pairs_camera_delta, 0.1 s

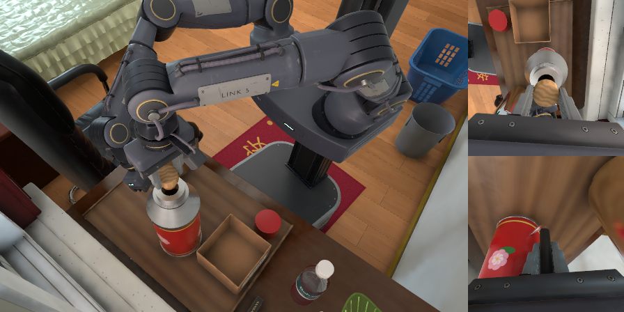R -174 90 874, 45 63 63, 32 -78 55, 17. L -129 37 644, -5 57 82, -73 54 -42, 40. Base. Camera 889, 5 -57 -82

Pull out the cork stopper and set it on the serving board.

R: position x=+0 y=+7 z=+10 rotation rx=+1.4 ry=-0.4 rz=+0.7 grip=-10 | L: position x=+0 y=+1 z=+0 rotation rx=+0.1 ry=+0.0 rz=-0.1 grip=-13 | base forward=+0 left=+0 turn_left=+0.0
